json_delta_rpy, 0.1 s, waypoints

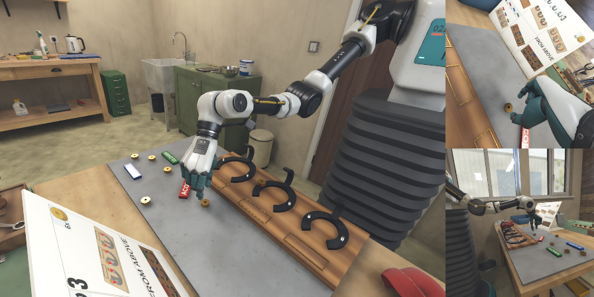R 621 -311 70, -1 0 -100, 90 44 -1, 23, tips 14 21 125, 15 72 126, 7 44 74, -10 40 66, -22 39 59. Base. Camera 910 15 447, -64 -59 -50, -70 71 5

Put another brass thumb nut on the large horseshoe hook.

{"arm": {"position": {"x": -0.5, "y": 1.3, "z": -18.8}, "grip": 0.25, "thumb": {"thumb_x": -0.4, "thumb_y": -0.8, "thumb_z": -0.5}, "index": {"index_x": 1.1, "index_y": 1.0, "index_z": 0.0}, "middle": {"middle_x": 0.0, "middle_y": 0.0, "middle_z": -0.8}, "ring": {"ring_x": 0.0, "ring_y": -0.6, "ring_z": -0.6}, "little": {"little_x": 0.5, "little_y": 0.3, "little_z": 0.1}}, "base": {"forward": 0.1, "left": 0.0, "turn_left": 0.0}}
